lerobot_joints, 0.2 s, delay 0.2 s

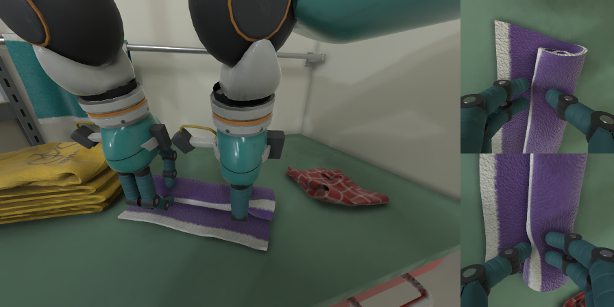R joints 92 35 -85 114 66 -83 106, 407 -18 898, 31 -4 -95, 95 -10 31, 14, tips 0 -15 144, 12 17 146, -12 16 146. L joints 115 51 -119 121 71 -48 -86, 429 115 900, 31 -5 -95, 94 -12 31, 18, tips 0 18 145, 12 -17 147, -12 -17 146. Torso joints 483. Base. Head 0 24. Camera 201 0 1073, 91 0 -41, 0 -100 0
{"right_j1.pos": 91.8, "right_j2.pos": 35.2, "right_j3.pos": -84.9, "right_j4.pos": 113.7, "right_j5.pos": 66.3, "right_j6.pos": -83.4, "right_j7.pos": 106.4, "right_grip.pos": 11, "right_thumb_x.pos": 0.0, "right_thumb_y.pos": -14.7, "right_thumb_z.pos": 144.3, "right_index_x.pos": 11.5, "right_index_y.pos": 17.3, "right_index_z.pos": 145.9, "right_middle_x.pos": -11.5, "right_middle_y.pos": 15.7, "right_middle_z.pos": 145.8, "left_j1.pos": 115.1, "left_j2.pos": 50.7, "left_j3.pos": -118.6, "left_j4.pos": 121.4, "left_j5.pos": 70.7, "left_j6.pos": -47.7, "left_j7.pos": -86.2, "left_grip.pos": 14, "left_thumb_x.pos": 0.0, "left_thumb_y.pos": 18.2, "left_thumb_z.pos": 145.4, "left_index_x.pos": 11.5, "left_index_y.pos": -17.0, "left_index_z.pos": 146.8, "left_middle_x.pos": -11.5, "left_middle_y.pos": -16.7, "left_middle_z.pos": 146.5, "t1.pos": 482.8, "forward.pos": 0.0, "left.pos": 0.0, "turn_left.pos": 0.0, "pan.pos": -0.1, "tilt.pos": 24.0}

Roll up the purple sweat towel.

{"right_j1.pos": 91.8, "right_j2.pos": 35.2, "right_j3.pos": -84.9, "right_j4.pos": 113.6, "right_j5.pos": 66.2, "right_j6.pos": -83.4, "right_j7.pos": 106.3, "right_grip.pos": 14, "right_thumb_x.pos": 0.0, "right_thumb_y.pos": -18.7, "right_thumb_z.pos": 145.2, "right_index_x.pos": 11.5, "right_index_y.pos": 17.3, "right_index_z.pos": 146.6, "right_middle_x.pos": -11.5, "right_middle_y.pos": 17.4, "right_middle_z.pos": 147.1, "left_j1.pos": 115.0, "left_j2.pos": 50.6, "left_j3.pos": -118.6, "left_j4.pos": 121.2, "left_j5.pos": 70.6, "left_j6.pos": -47.7, "left_j7.pos": -86.2, "left_grip.pos": 14, "left_thumb_x.pos": 0.0, "left_thumb_y.pos": 18.2, "left_thumb_z.pos": 145.4, "left_index_x.pos": 11.5, "left_index_y.pos": -16.6, "left_index_z.pos": 146.6, "left_middle_x.pos": -11.5, "left_middle_y.pos": -17.0, "left_middle_z.pos": 146.7, "t1.pos": 482.8, "forward.pos": 0.2, "left.pos": 0.1, "turn_left.pos": 0.0, "pan.pos": -0.1, "tilt.pos": 23.9}
